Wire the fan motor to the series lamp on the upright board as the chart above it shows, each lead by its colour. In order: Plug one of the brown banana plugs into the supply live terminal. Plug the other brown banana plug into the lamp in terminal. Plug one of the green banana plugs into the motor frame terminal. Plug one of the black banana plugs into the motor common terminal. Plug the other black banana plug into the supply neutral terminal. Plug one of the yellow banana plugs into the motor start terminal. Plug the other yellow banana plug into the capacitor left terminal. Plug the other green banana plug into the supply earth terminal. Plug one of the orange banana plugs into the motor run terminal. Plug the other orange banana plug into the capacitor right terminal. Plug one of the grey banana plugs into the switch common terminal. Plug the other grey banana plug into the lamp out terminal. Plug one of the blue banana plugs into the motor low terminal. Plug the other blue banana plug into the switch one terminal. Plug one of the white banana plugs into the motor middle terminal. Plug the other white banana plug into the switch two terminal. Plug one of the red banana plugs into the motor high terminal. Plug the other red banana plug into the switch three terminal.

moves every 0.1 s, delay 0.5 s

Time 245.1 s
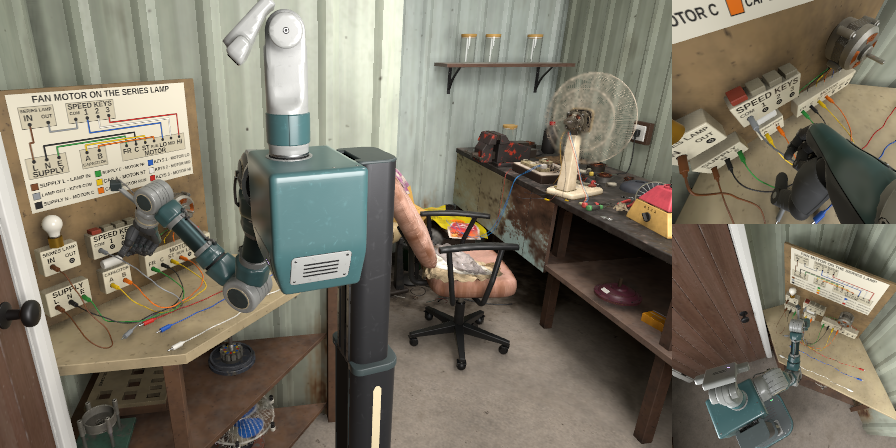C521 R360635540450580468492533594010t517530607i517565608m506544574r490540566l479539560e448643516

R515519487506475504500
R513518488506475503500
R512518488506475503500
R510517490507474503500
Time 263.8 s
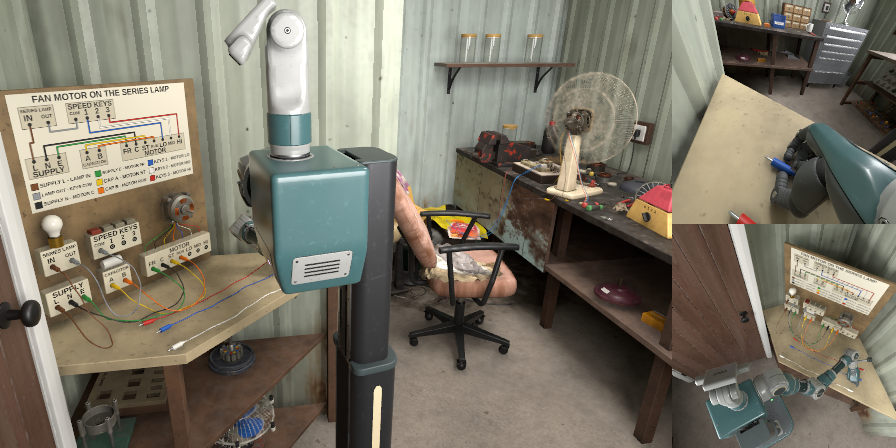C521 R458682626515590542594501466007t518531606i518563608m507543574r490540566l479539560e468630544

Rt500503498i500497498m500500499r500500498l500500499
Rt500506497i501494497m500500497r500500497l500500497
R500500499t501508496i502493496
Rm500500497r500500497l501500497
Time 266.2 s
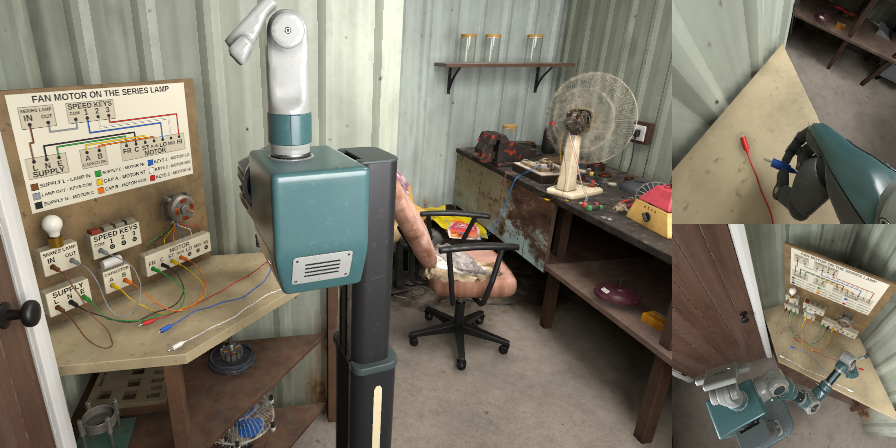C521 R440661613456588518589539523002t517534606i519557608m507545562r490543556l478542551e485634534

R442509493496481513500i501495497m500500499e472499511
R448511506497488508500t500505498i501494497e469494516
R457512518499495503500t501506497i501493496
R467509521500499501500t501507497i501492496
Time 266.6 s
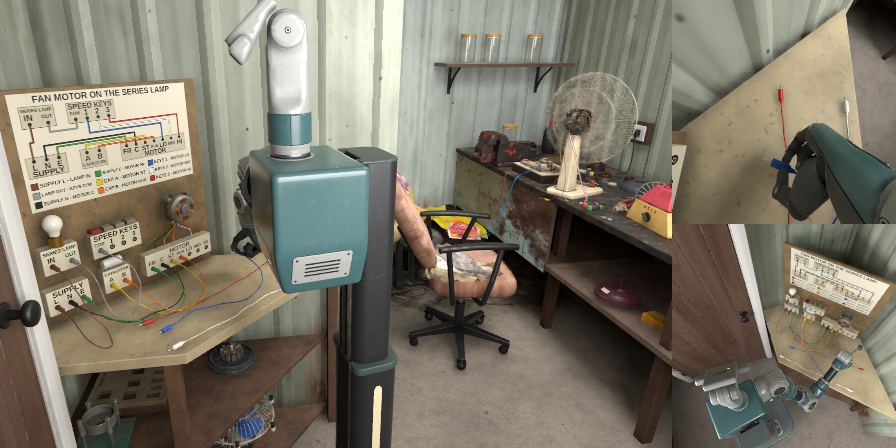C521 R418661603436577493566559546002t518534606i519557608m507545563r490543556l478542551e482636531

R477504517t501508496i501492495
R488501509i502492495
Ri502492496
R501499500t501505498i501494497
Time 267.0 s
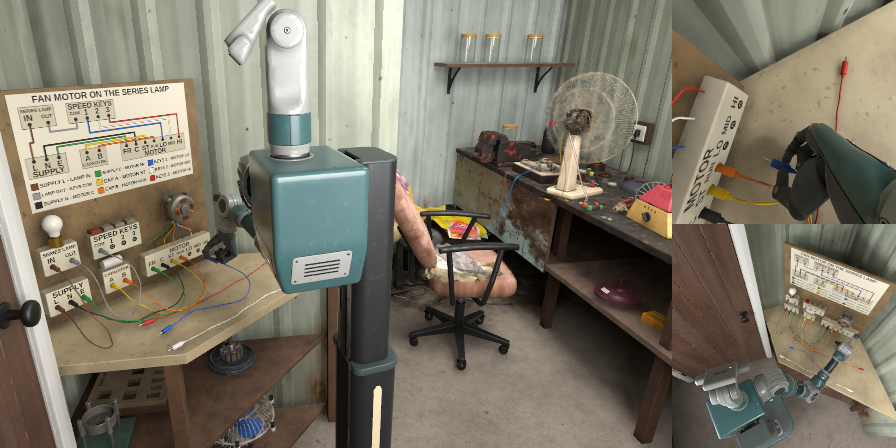C521 R392666604429565473544571555002t518534606i519556608m507545563r490543556l478542551e467634538

Rt501504499i500495498
hold
R500500499m500500501
Rr500500501
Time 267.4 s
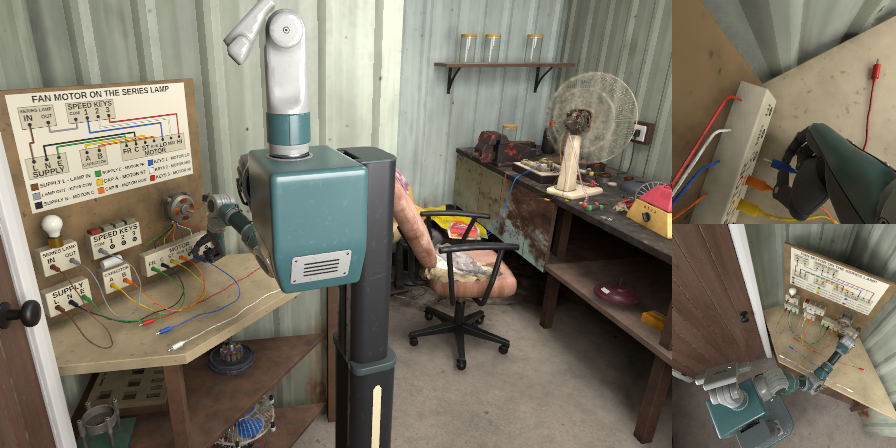C521 R385667608429565473544571555001t517535606i519556607m507545563r490543556l478542551e461632542

R499500499
hold
hold
hold
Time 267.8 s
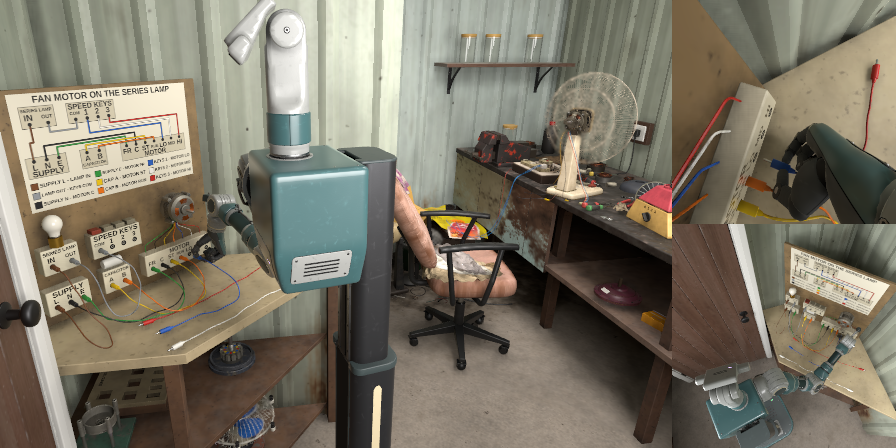C521 R386667609429565473544571555002t518534606i518556608m507545563r490543556l478542551e461632542

hold
R500499499
R498498501501497502500
R496497504502495503500
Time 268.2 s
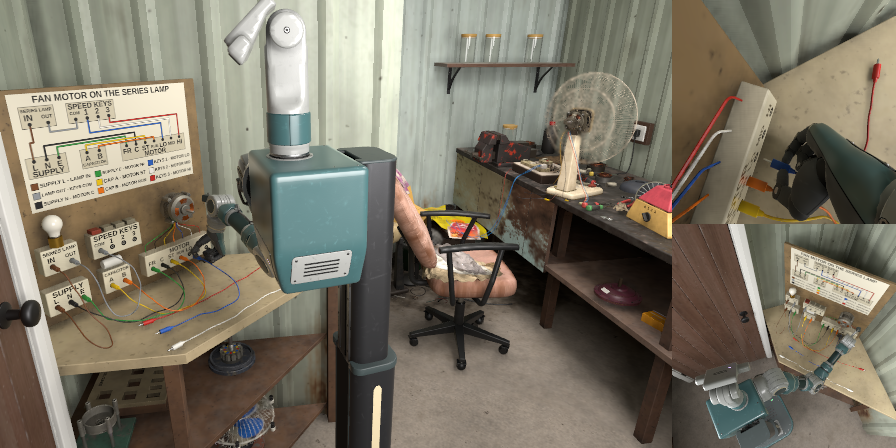C521 R385667609429565473544571555002t517534606i518556608m507545563r490543557l478542551e461632542

R496498504502497502500
R496499502501499501500
R497500501
R498500501
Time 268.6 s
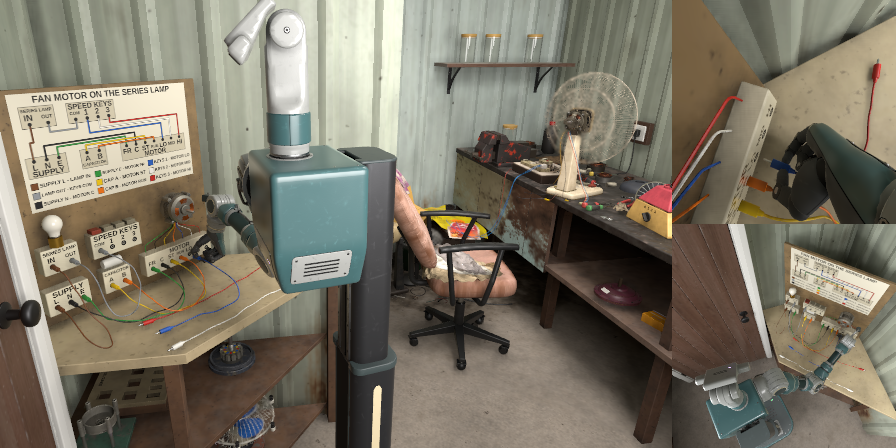C521 R385667609429565473544571555002t517534606i518556608m507545563r490543557l478542551e460632542

R499499500
hold
hold
hold
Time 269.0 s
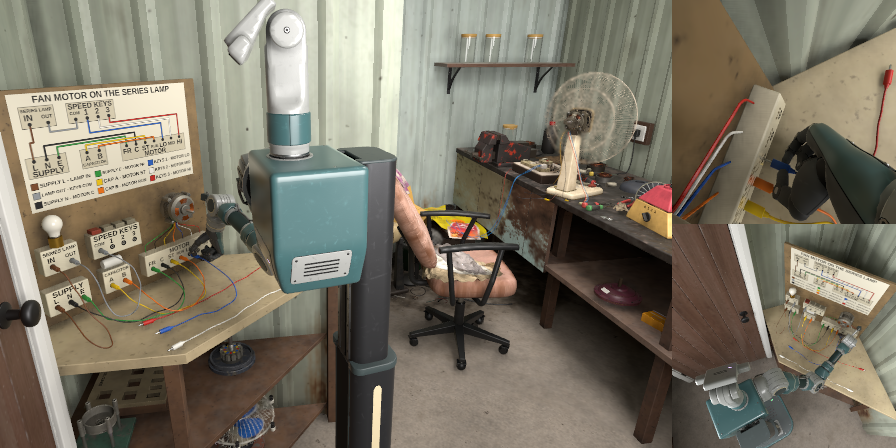C521 R383666610428563471539571559002t518534606i518556608m507545563r490543557l478542551e460631543

hold
hold
R500499499
hold
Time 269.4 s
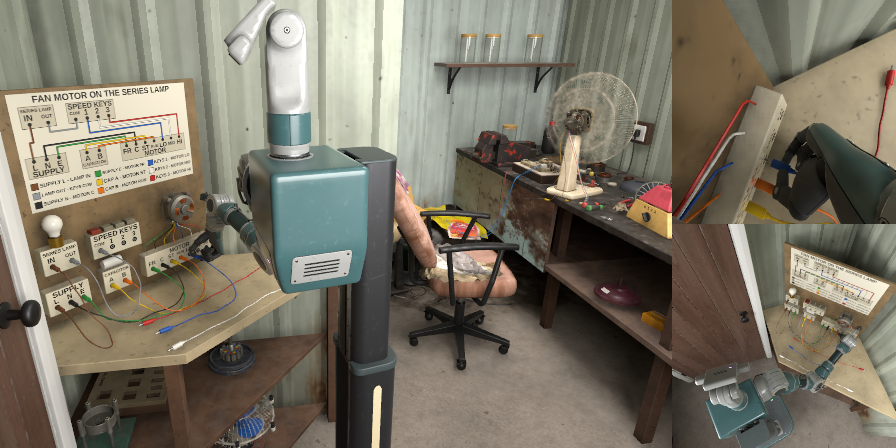C521 R383666611428563471539571559002t517534606i518556608m507545563r490543557l478542551e459631543

hold
R499499500t501507497i501492496m500499501r500499500l501500501
R497499501t502512494i503489493
R496498501t502513493i503488492
R494497502t502515492i501485490m500500499r500501499
R493496501t503516491i499481486m500501499l500500499
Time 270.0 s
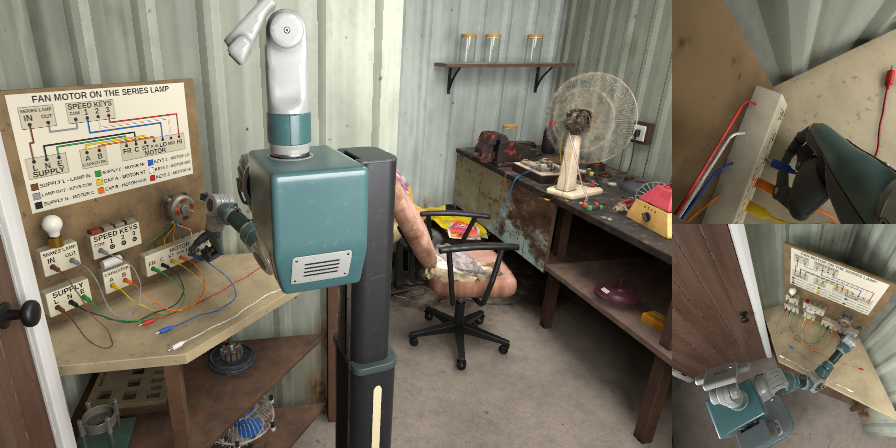C521 R383666611428563471539571558002t517534606i518556608m507545563r490543557l478542551e459631543

R494498501t504518490i504479485
R493497502t505521488i505477483
R492496502t506523486i506476481
R491496502t506524484i506475479
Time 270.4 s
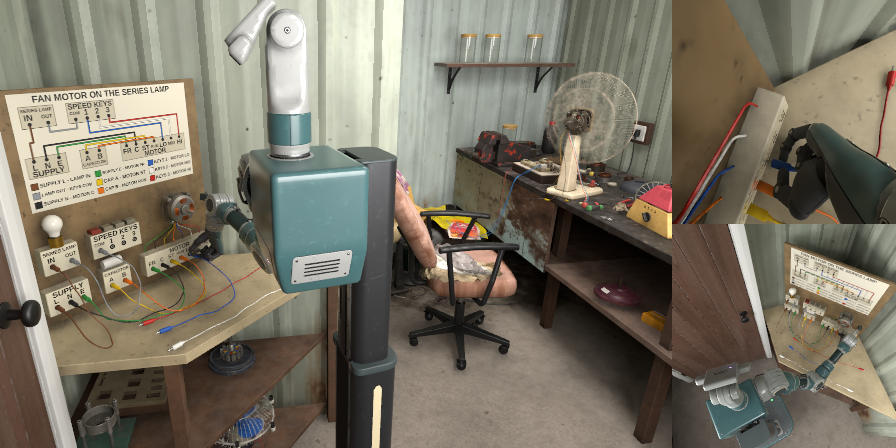C521 R382666612428563471539571558000t517536605i521557609m507544564r490542557l479542552e458630544

R491495502
Rm500500499
hold
hold
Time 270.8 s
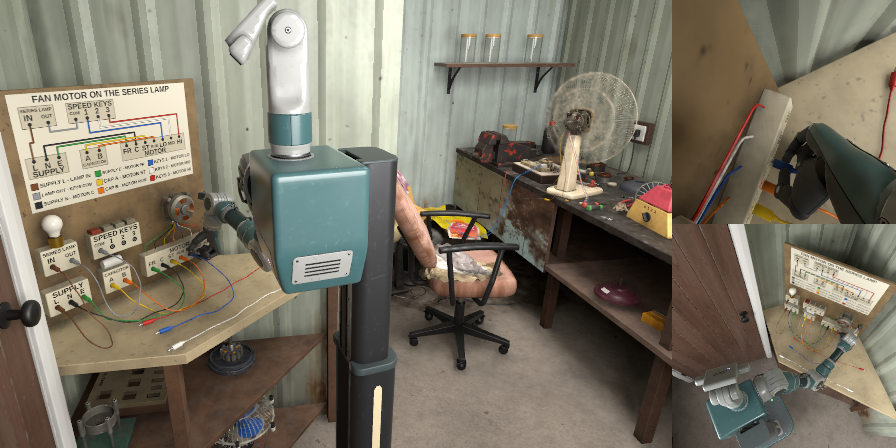C521 R380666612428563471540571558000t516536605i518557608m507545563r490543556l478542551e457629545

R496496500t503512494i503485491
R498497499t500499500i500499500m500500501
R498497499i500501500
Rt500498500i499501500
R498498498t500498500i500501499
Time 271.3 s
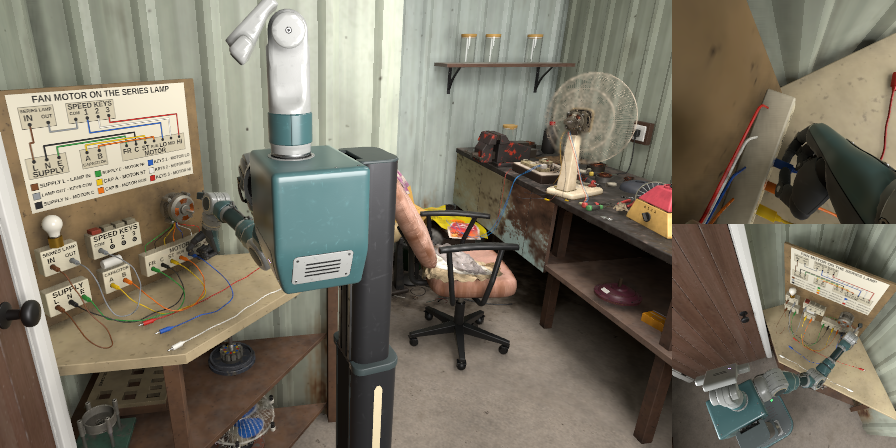C521 R380666613428564471540571558000t516537605i518558609m507545562r490543556l478542551e455628545

Rt500497500i500501499
Rt501494502i500505499m500499504r500498503l500500502
Rt502495501i500505498m500498507r500499503l500499503
Rm500498508r500498507l501498506
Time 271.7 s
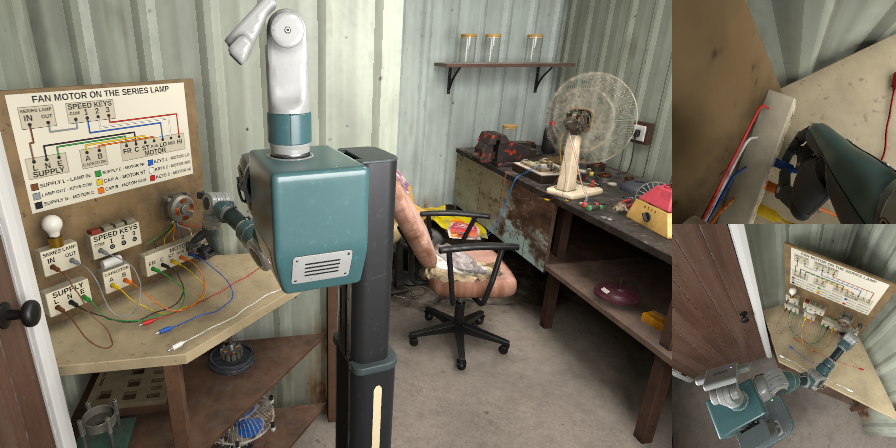C521 R379666613428563472539571558002t515536605i518560609m507545563r490543556l478542551e456629545

R502498499501499500500i500500499m500500506
R511492499503497499500i500499500m500500504r500500504l500500503
R522486497507494497500r500500502l500500502
R528483490512488495500r500500502l500500502
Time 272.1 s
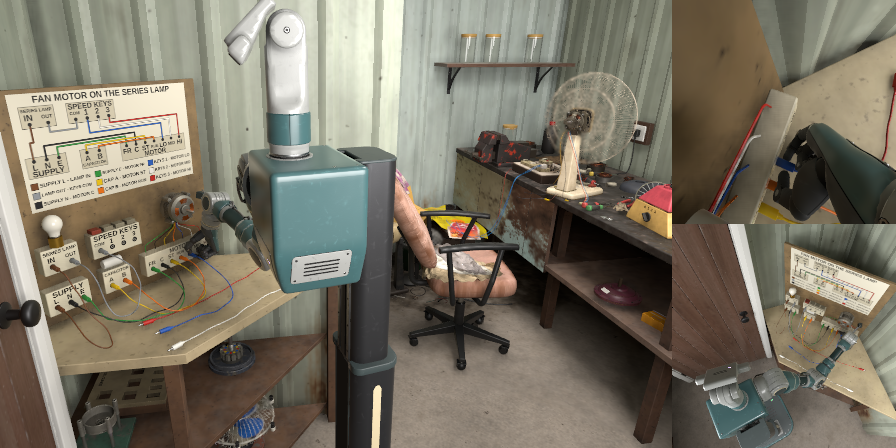C521 R379665613428563471539571559008t516531606i518564608m507544565r490542558l478541552e456629545

R528484482516483494500i500499500
R522488472517480495500r500499501e540506489
R515492463516478496500e539505486
R510495455515477497500e536505483
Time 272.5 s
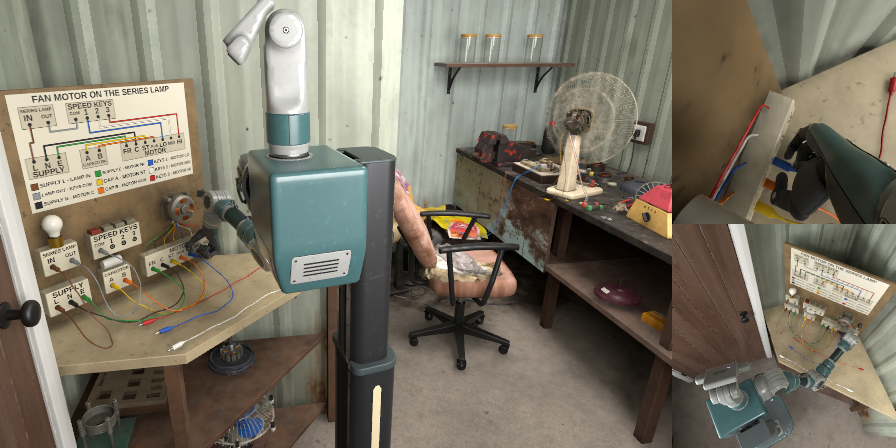C521 R382663613430565471538569562010t517529606i518566607m507543573r490541564l478540557e457629545

R506497450514476497500e534504481
R503498446512475498500e531502482
R501499443511475498500e529499484
R500500441511475498500e527497485
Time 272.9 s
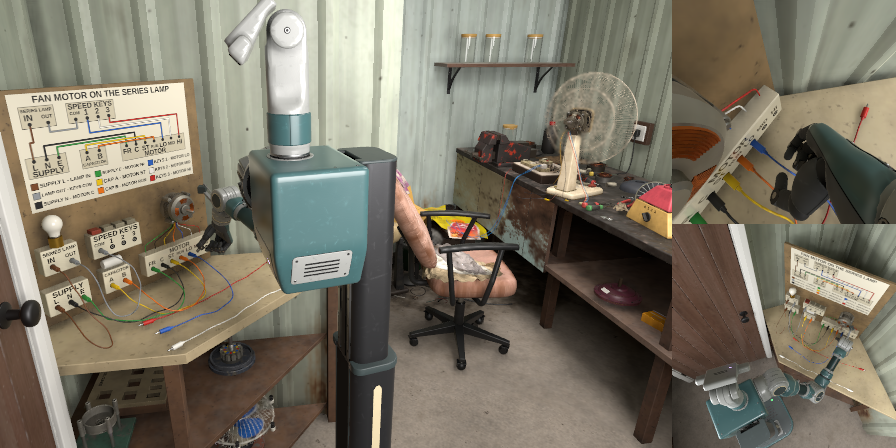C521 R393658604442577472524549584010t517529606i518565607m507543574r490540566l478540559e473632542

R499500441510475499500e525496487
R499501442509474500500e524493492
R499503446509474500500e526483506
R499505451509474501500e525479511
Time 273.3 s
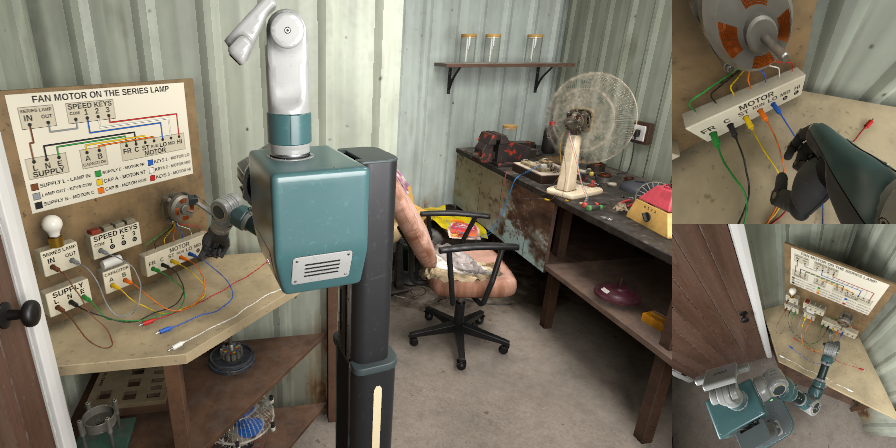C521 R396657579458586470488527595010t517529606i518565607m507543574r490540566l478540559e492633532

R499508458507474503500e520482508
R499512473503476505500e515487504
R499516488501479507500e512487506
R499519497500485507500
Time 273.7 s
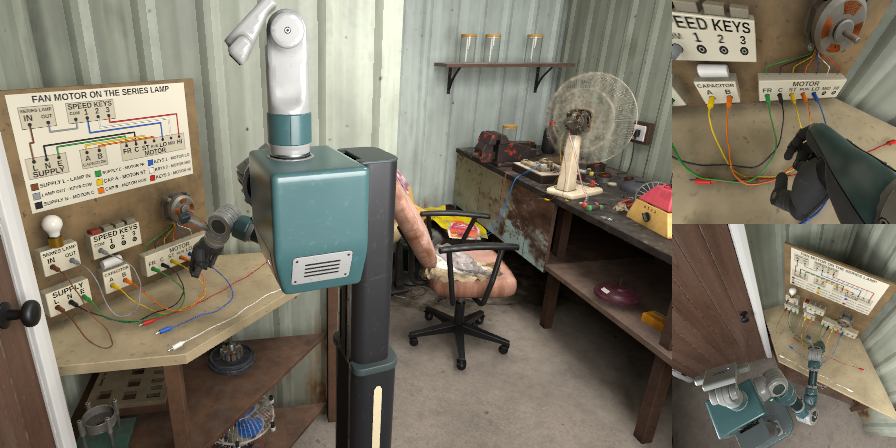C521 R397658557469590470457515589010t517529606i518565607m507543574r490540566l478540559e500631528

R499518500499490505500
R499511500499495502500
hold
R500500499
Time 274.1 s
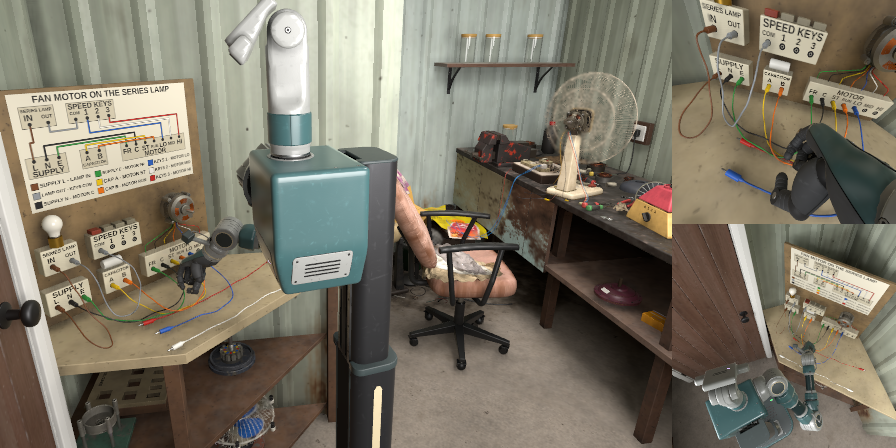C521 R397662542476592468427504568010t517529606i518565607m507543574r490540566l478540559e509624531

hold
hold
hold
hold
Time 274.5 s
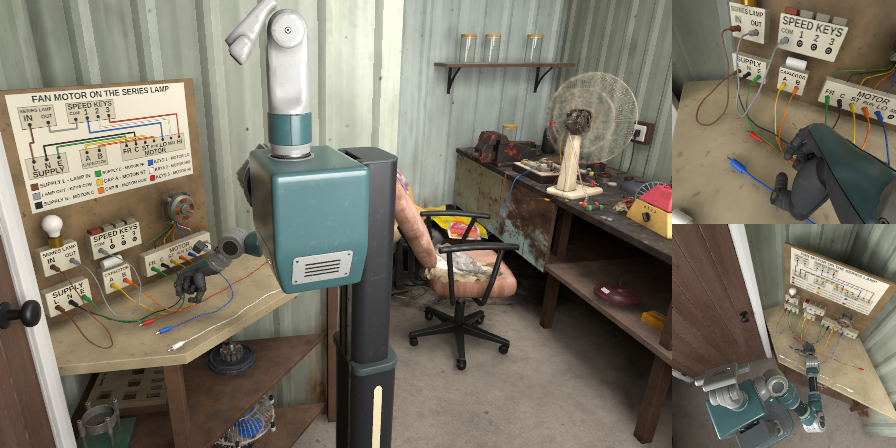C521 R396668542475590464418500558010t517529606i518565607m507543574r490540566l478540559e511620534

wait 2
R495502493500503500500
R491504485500506500500
R486506477500509500500e488522478
R484509472501511500500e486521480
R483513471501512500500e484520481
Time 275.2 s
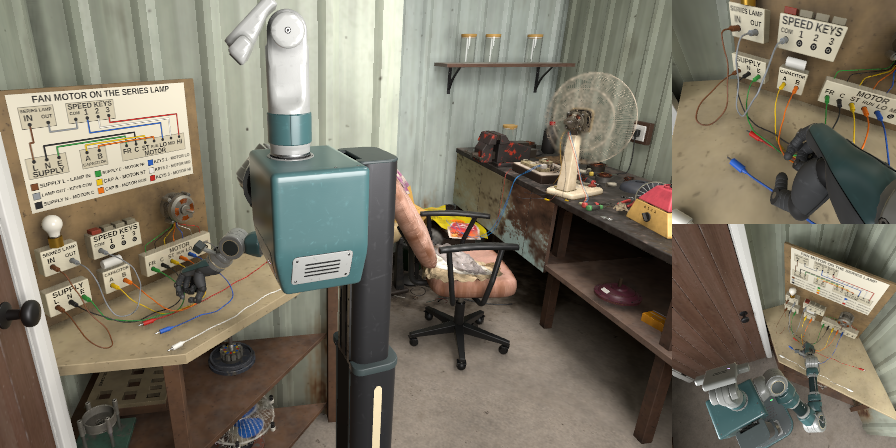C521 R397668542475590464418501558010t517529606i518565607m507543574r490540566l478540559e511620534

R484515474500511500500e484517483
R490519483500507500500e489509493
R496522492e495501504
R500518498e498497509
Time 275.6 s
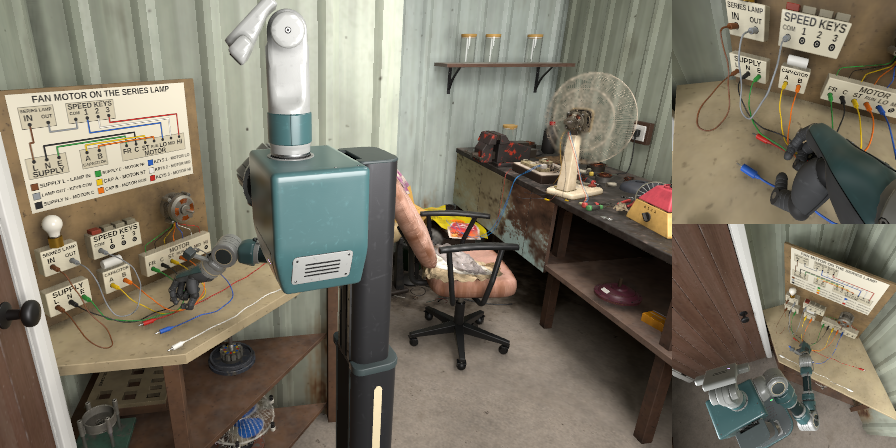C521 R392670535472590467425501566010t517529606i518565607m507543574r490540566l478540559e508627527

R501512500e499497509
Re499498505
hold
hold
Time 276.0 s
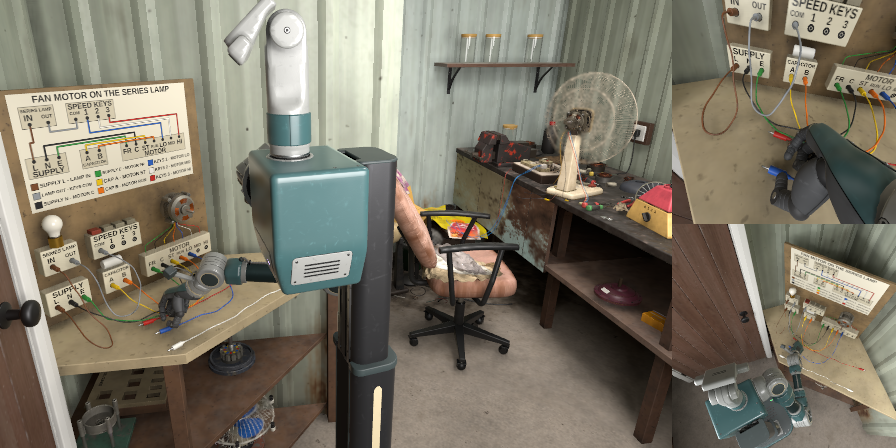C521 R387678526467590471434500575010t517529606i518565607m507543574r490540566l478540559e503633520

Rt500504501i500496501
hold
Rt500504500i501495500
R500501499i501495500
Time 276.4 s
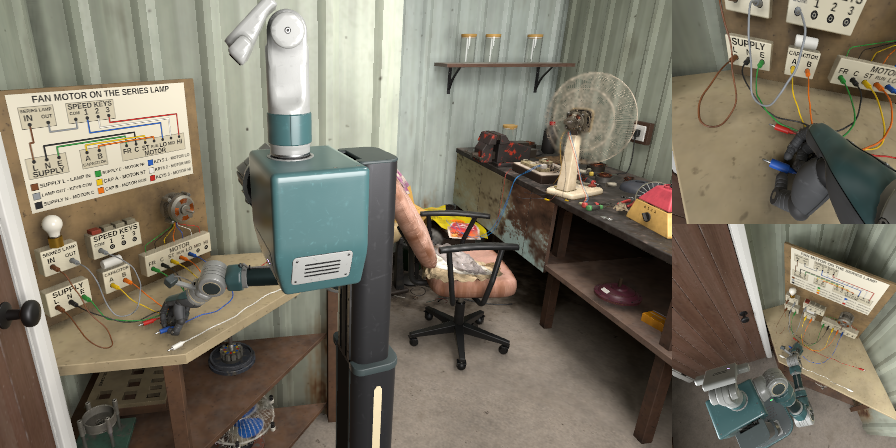C521 R387682526467590471434500575010t518529606i518565607m507543574r490540566l478540559e502633523

Rt500502500i501495500
Rt500501500i500497500
Rt500501499i500498498
Rt500504497i501495496m500500497r500500497l501500498
Rt501507495i502492495
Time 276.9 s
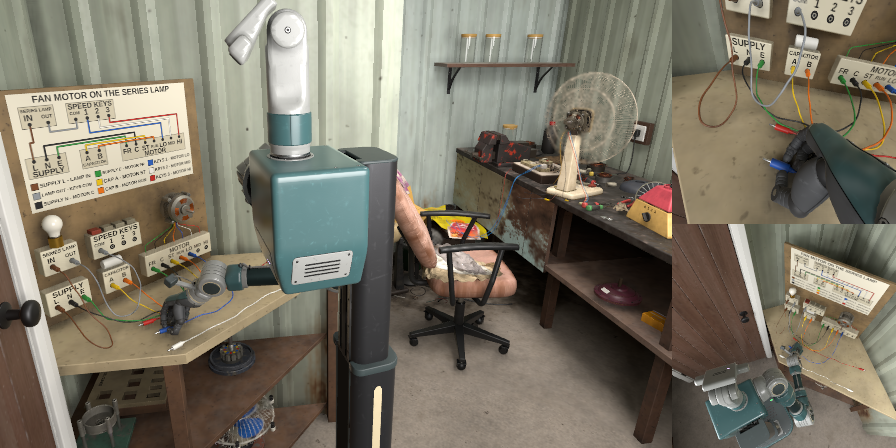C521 R387682526467590471434500575004t518533607i518561608m507543574r490540566l478540559e502632523

Rt500504498i501496498m500500497r500500497l501500497
Rt500503500i500497500m500500497r500500497
Rm500500497l500500498
Rm500500497r500500497l500500498
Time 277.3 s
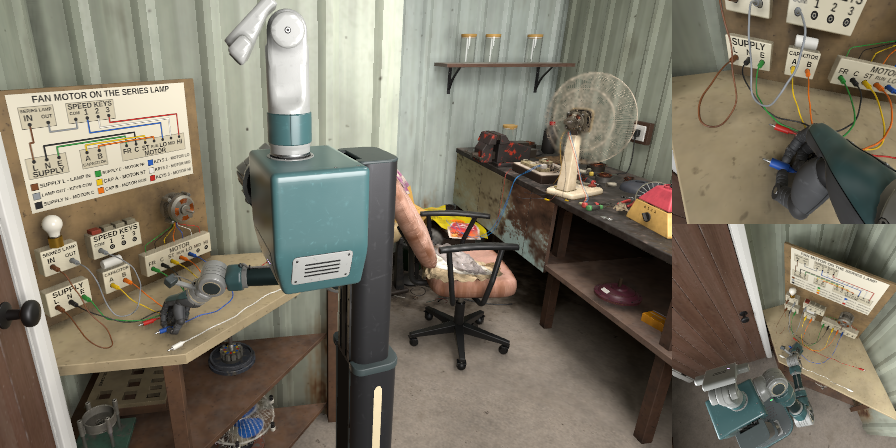C521 R387682526467590471434500575002t518534606i519558608m507543574r490540566l478540559e502632523

Rt500503498i500496498m500500497r500500497l500500498
Rt501505498i501495498m500500497l500501498
R500493499499501500500t501506497i501494497m500500497r500501498l500501498e499496510
R500479499499502500500t501503499i501496498m500501498l500501498e499491521
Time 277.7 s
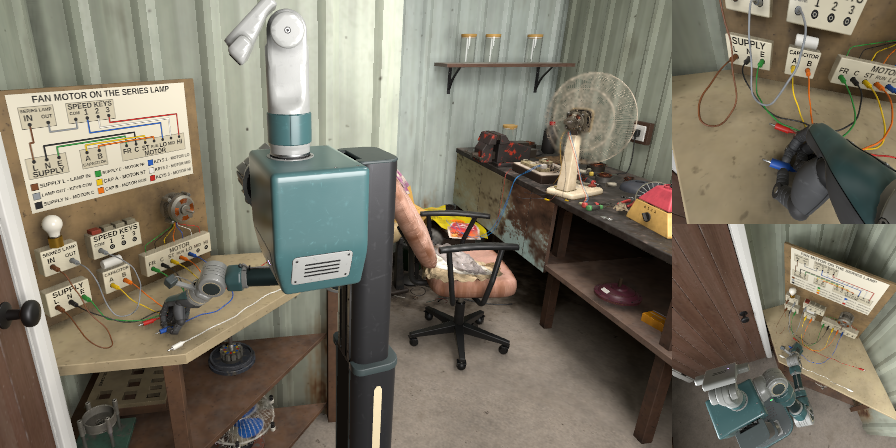C521 R387682526468590471434500575000t518535605i519557607m507543570r490540562l479540556e502633523

R500465499495506500500t500503499e498492517
R500456499489512499500m500501499r499501499l500501499
R497456502485517499500
R492464506483520499500r500502499
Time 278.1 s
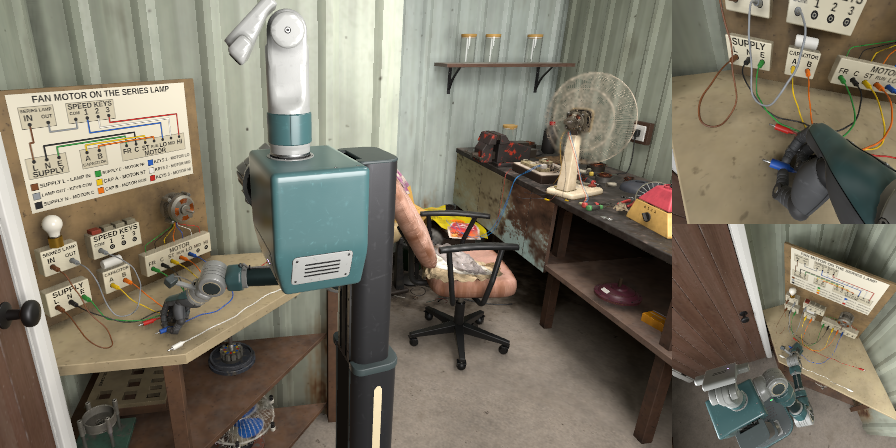C521 R387682526467590471434500575001t518535606i518557608m507543566r490540559l479540554e503633523

R488470511482521498500t501505498i501495498
R486473514481521498500t501504498i501496498e467514501
R484474515482520499500i500497498
R483474517482520499500t500503498
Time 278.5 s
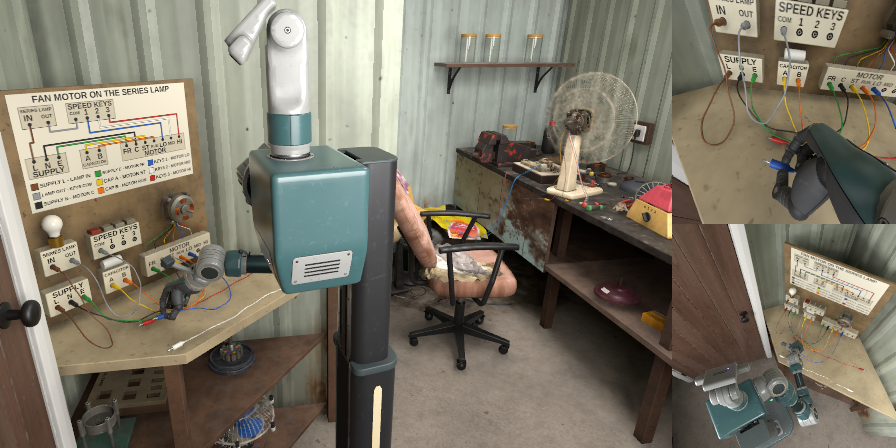C521 R387669526465588467442507581001t518534606i519557608m507544564r490541557l478541552e502630528

R482474517482521498500
R481476518482521498500
R480478518482521499500
R479480519482521499500t501503499i501496498
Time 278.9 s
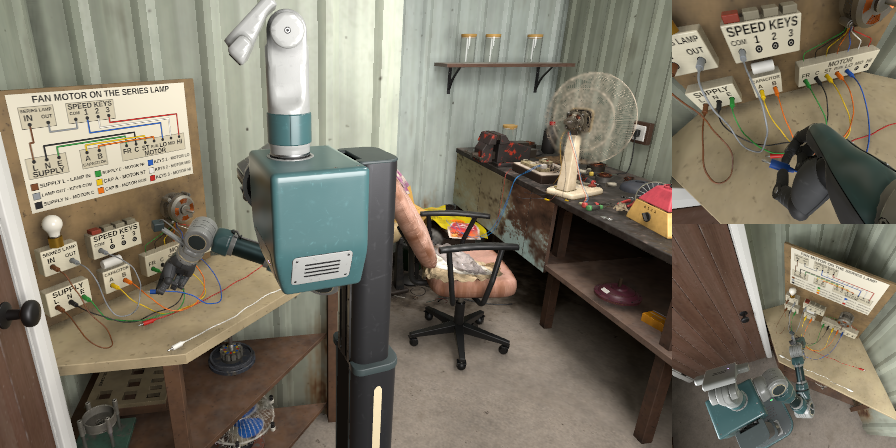C521 R382654530455578457469532590001t518534606i519557608m507544563r490543557l478542551e491636526

R478484519483520499500t501504498i501495497e456497504
R476489519483520498500t501503499i501496498e464492511
R473497521483519498500t501504498i501495497e469489513
R470505523485518499500t501505498i501494497r499501499e469491507
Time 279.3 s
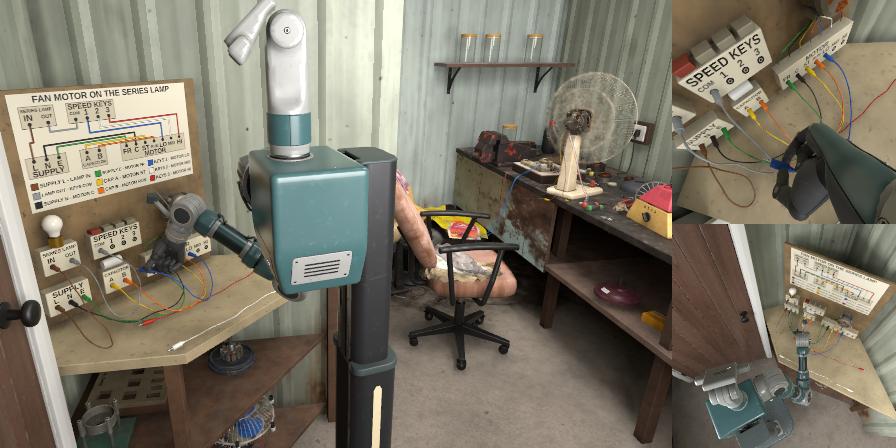C521 R372642539440565453501559581001t518535606i518557608m507544563r490543557l478542551e467641525

R471507521489514500500t500506497i501493497e472492502
R476504517494508500500t500507497m500501499
R485502511498503500500t501508496i502492496
Rt501507497i501494496
